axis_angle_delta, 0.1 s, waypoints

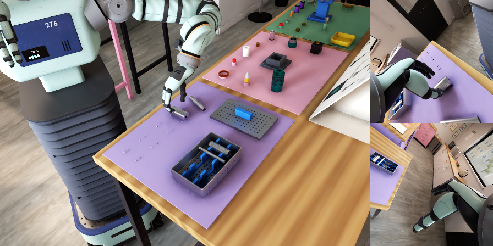R 403 -38 321, 0 0 -100, 100 0 0, 81, tips 13 -10 103, 18 89 104, 3 89 105. L 397 280 48, 0 1 -100, -40 91 1, 39, tips 13 -14 104, 18 -65 106, 4 -65 105. Base. Camera 1023 58 571, -69 27 -67, 43 90 -8

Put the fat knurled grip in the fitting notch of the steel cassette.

right position: 0.0 0.1 0.0; rotation: 0.66 -0.75 0.03 0.1
left position: 0.1 0.2 -1.8; gripper: 3.8; thumb: 0.0 0.0 0.0; index: 0.0 0.0 0.1; middle: 0.0 -0.1 0.0
base: 0.0 0.0 0.0
